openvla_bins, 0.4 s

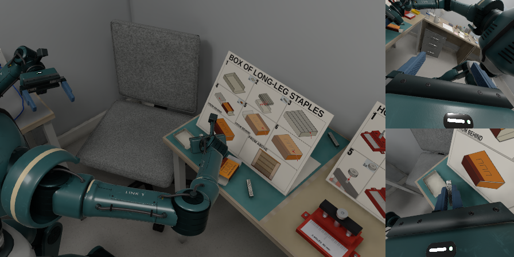R 35 38 1360, -14 -11 98, 98 -13 12, 11. L -430 -82 1227, 56 73 -39, -77 28 -57, 110. Base. Camera 1076, 0 -68 -73

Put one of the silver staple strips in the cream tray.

121 120 138 129 88 86 15 128 128 128 128 128 128 255 128 128 128
